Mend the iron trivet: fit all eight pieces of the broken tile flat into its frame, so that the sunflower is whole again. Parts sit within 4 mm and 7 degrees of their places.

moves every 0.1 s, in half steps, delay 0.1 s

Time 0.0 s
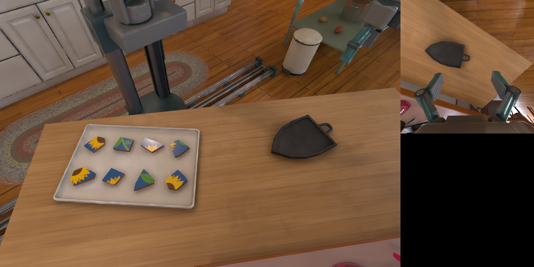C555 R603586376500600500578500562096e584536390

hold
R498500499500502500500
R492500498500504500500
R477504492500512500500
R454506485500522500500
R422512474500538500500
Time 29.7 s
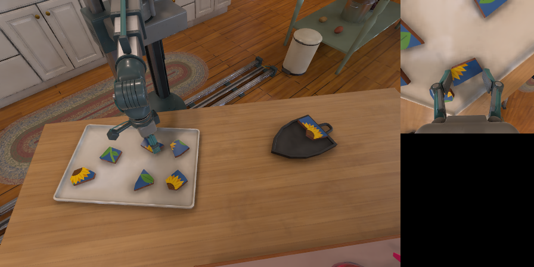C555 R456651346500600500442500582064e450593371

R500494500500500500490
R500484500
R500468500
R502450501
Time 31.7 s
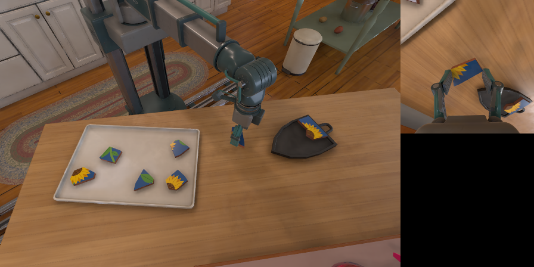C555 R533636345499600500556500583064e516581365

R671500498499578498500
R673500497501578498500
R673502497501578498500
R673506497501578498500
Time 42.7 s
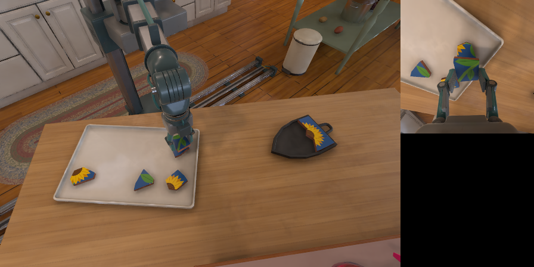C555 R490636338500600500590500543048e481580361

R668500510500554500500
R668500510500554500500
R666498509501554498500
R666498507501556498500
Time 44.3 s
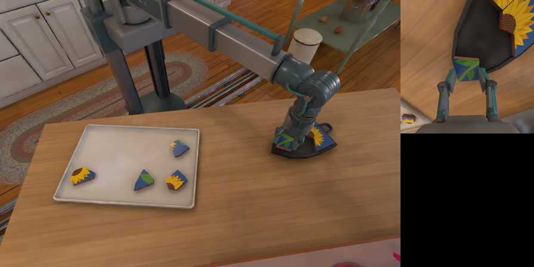C555 R567643342500600500590500457048e551586360

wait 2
R500502500
R501506498
R502510499
R501514498
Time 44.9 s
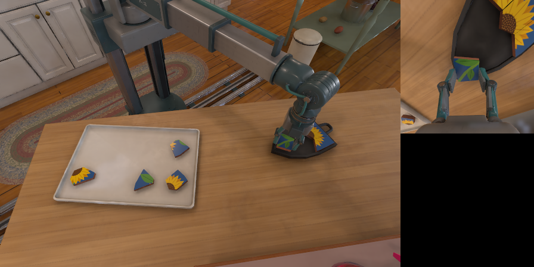C555 R568644341500600500590500457048e551587360

R500516500
R500516500
R500514500
R500512500
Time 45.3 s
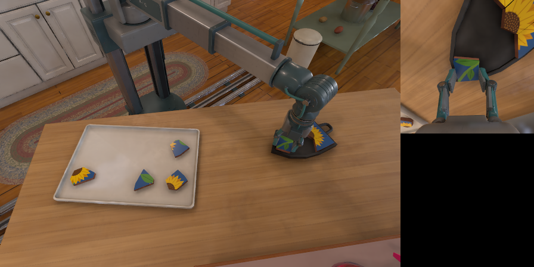C555 R568646341500600500590500457048e551589360

hold
R500504500
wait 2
R500500500500500500510
R500500500500500500507
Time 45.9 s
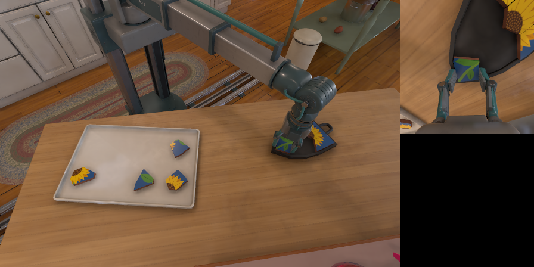C555 R568648341500600500590500457048e551590360

hold
hold
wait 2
R500490500500500500507
R498478499
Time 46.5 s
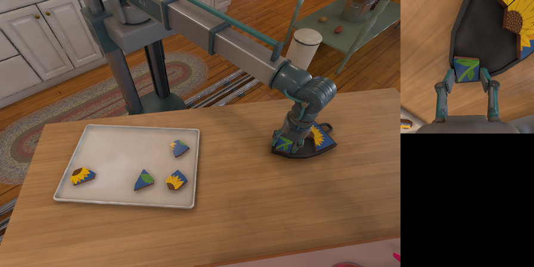C555 R568648341500600500590500457055e551590360

R492460498
R480444497500498500500
R453438489
R424440481
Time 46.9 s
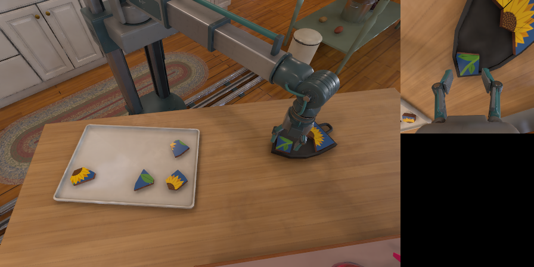C555 R565640341500600500591500458062e548584359

R390456471500498500500
R362474465500496500500
R343488460
R333494457499496502500
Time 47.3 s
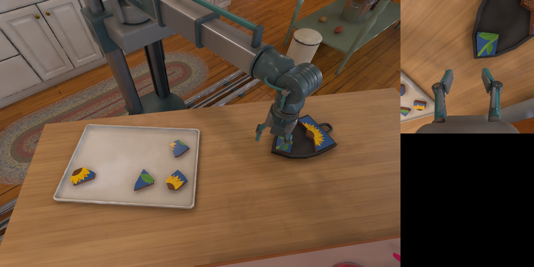C555 R546634336501600500591499459062e530579356

R329498456499496502500
R329500456
R329500456500496500500
R329500456500496500500
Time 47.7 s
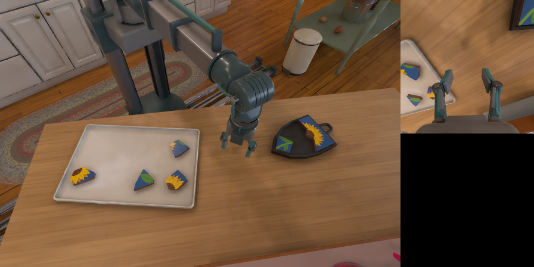C555 R522634329500600500592500461062e512578352

R329500456500496500500
R329502456499496502500
R329506456499496502500
R329514456499496502500
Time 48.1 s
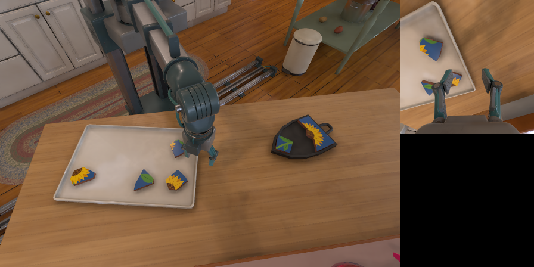C555 R494634322501600500593499463062e488578346

R333526457499496502500
R341538459
R364546466499496502500
R391548474
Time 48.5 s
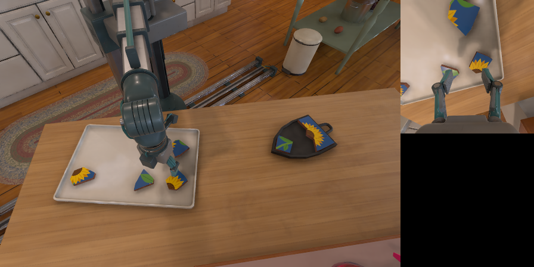C555 R465639315500600500594500465062e460583339

R428540482
R457530490
R479518494500500500500
hold
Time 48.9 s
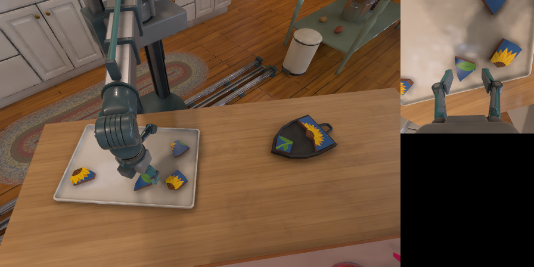C555 R456645313500600500594500466062e452588337

hold
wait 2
R502508501
R502516499
R502524499
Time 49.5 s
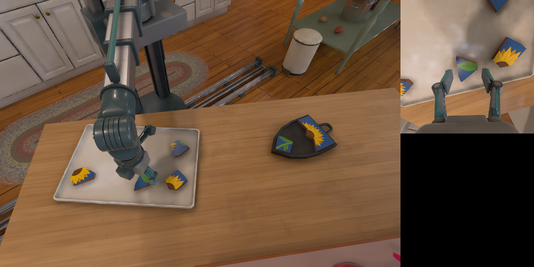C555 R455645313500600500594500466062e451588337

R502524499
R500520500
R500514500
hold
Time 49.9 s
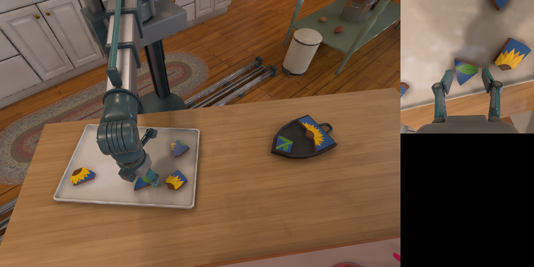C555 R456649312500600500594500466062e452592337

R500504500
hold
hold
R500502500500500500460
R500500500500500500460
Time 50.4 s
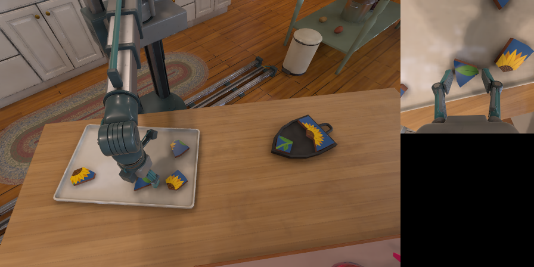C555 R456650312500600500594500466062e452592337

R500500500500500500460
R500500500500500500460
R500500500500500500490
R500500500500500500490
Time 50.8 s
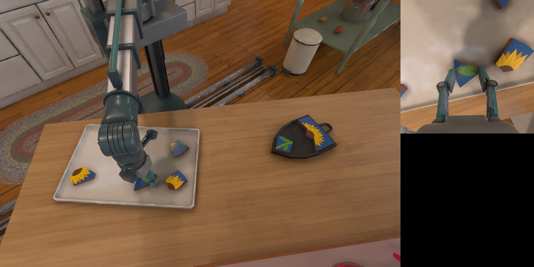C555 R456650312500600500594500466049e452592337

R500494500500500500490
R500484500
R502466501
R502448501500498500500
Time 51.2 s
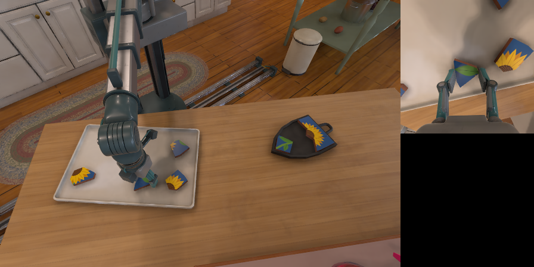C555 R456649312500600500594500466049e452591337

R513436504500494500500
R529432508500486500500
R556444514500476500500
R588460521500462500500
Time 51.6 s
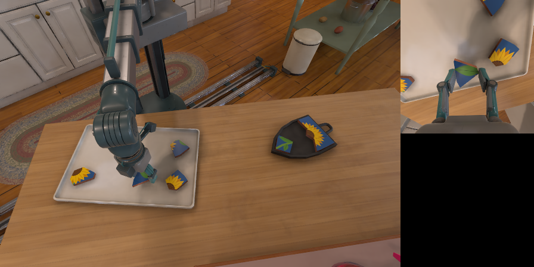C555 R458639313500600500595500470049e455582338

R615480526500450500500
R639492531500440500500
R652496535500434500500
R658498536500430500500
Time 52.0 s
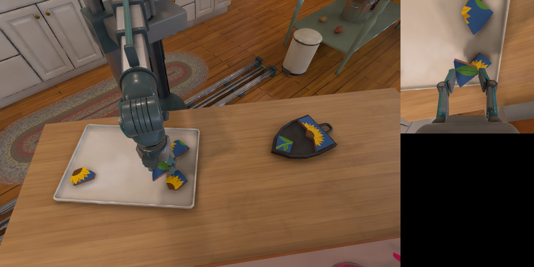C555 R476636317500600500600500497049e473580342

R660500537500430500500
R660500537501430498500
R660500537501430498500
R660500537501430498500
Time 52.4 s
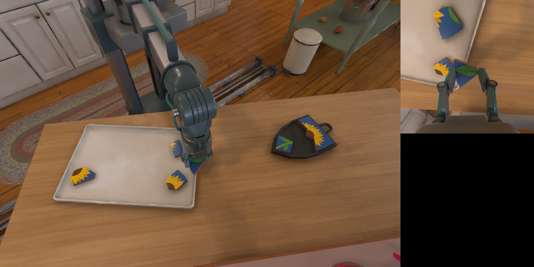C555 R502636323500600500594500535049e495580346

R660500537500430500500
R660500537500430500500
R660500537500430500500
R660500537501432498500
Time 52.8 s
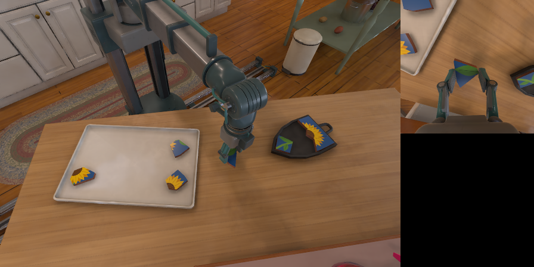C555 R528636329499600500573501568049e518580351

R660502537501432498500
R660506537501432498500
R658512536500432500500
R654520537500432500500
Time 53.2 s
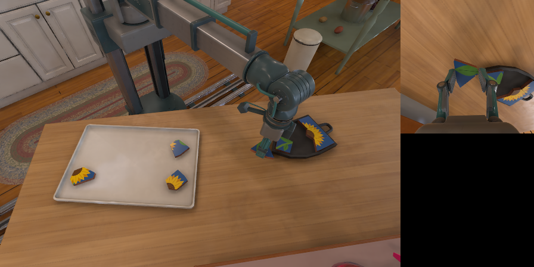C555 R553636334500600500542500591049e541580355

R638528533500440500500
R617532529501448498500
R586530520501462498500
R553524513501476498500
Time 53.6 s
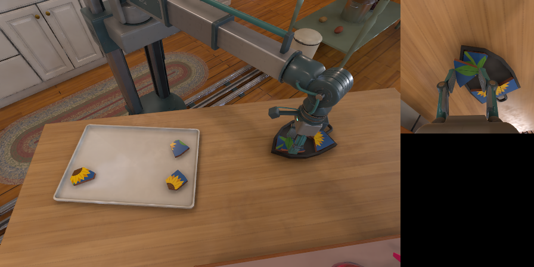C555 R575640339500600500511500599049e559584358

R527514508
R512508503
hold
hold
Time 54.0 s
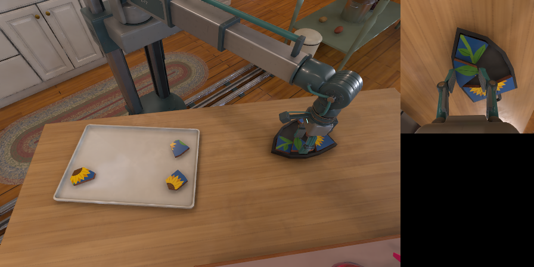C555 R580643341500600500503500600049e562586359

hold
R501504498
R499508498
R499512498
R498516499
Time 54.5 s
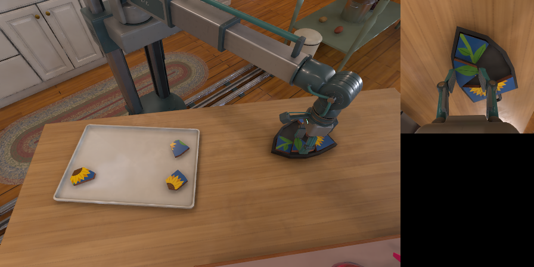C555 R580644341500600500503500600049e562587358

R500516500
R500518500
R500516500
R500514500
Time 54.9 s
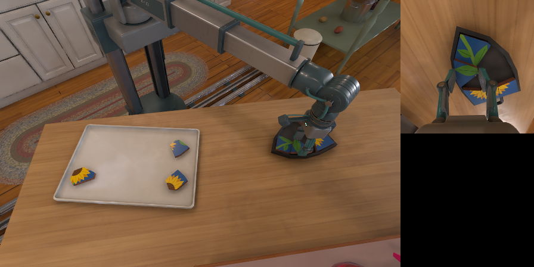C555 R580646340500600500503500600049e562590358

hold
hold
hold
R500502500500500500510
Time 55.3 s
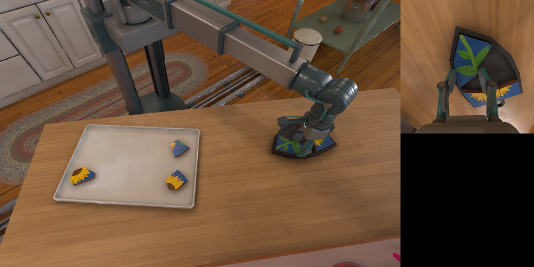C555 R580648340500600500503500600049e562590358

R500502500500500500508
hold
hold
hold
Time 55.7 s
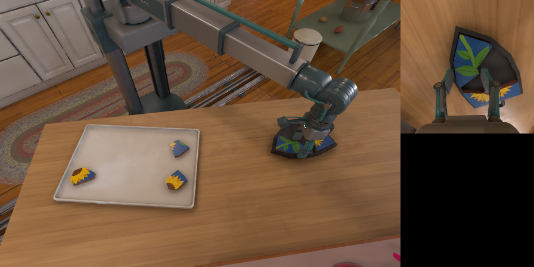C555 R580648341500600500503500600057e562591358

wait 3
R500490500500500500510
R500478500
R492458500
R479444500500496500500
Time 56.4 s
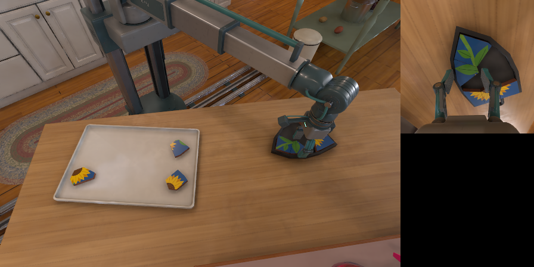C555 R580646340500600500503500600063e562590358

R452438501500490500500
R421442501500482500500
R385456501500474500500
R356474501500468500500
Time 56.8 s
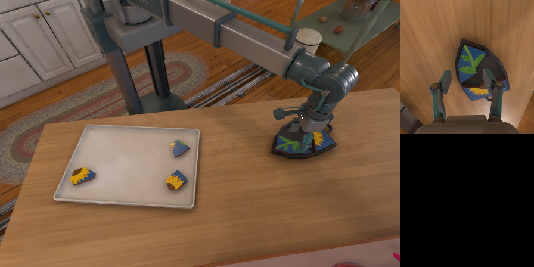C555 R572637340500600500497500600067e557582359

R335488502500466500500
R327494501500464500500
R323498502499462502500
R323500502499462502500
